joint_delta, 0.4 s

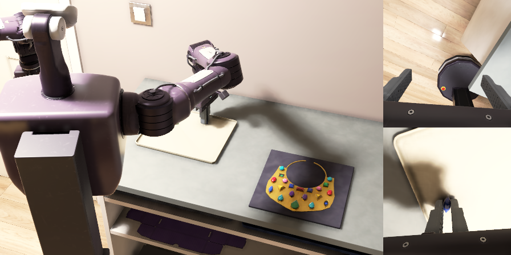R joints 84 43 -106 61 -70 5 54, 571 -355 21, 0 0 -100, -83 55 0, 11. L joints 123 39 -124 106 -72 21 153, 477 194 200, 0 0 -100, 0 -100 0, 110. Torso joints 783. Base. Camera -1090 -348 1320, 78 2 -63, 0 -100 -3

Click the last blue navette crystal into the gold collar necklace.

R519520510526475496512489 L500500500501500500500500 B500500500
